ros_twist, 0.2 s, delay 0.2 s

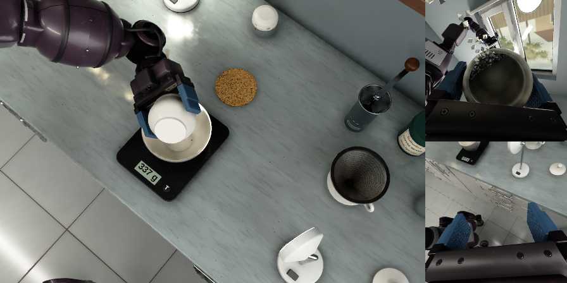R 566 -95 317, 10 79 -60, 99 -15 -3, 94. L 504 481 209, 24 -97 3, 81 22 55, 88. Camera 543 168 996, 4 31 -95, 99 -10 1

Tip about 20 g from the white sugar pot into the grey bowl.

right_twist: {linear: {x: 0.000, y: 0.000, z: 0.000}, angular: {x: 0.00, y: 0.00, z: 0.00}}
right_gripper: {position: 0.094}
left_twist: {linear: {x: 0.000, y: 0.000, z: 0.000}, angular: {x: 0.00, y: 0.00, z: 0.00}}
left_gripper: {position: 0.078}
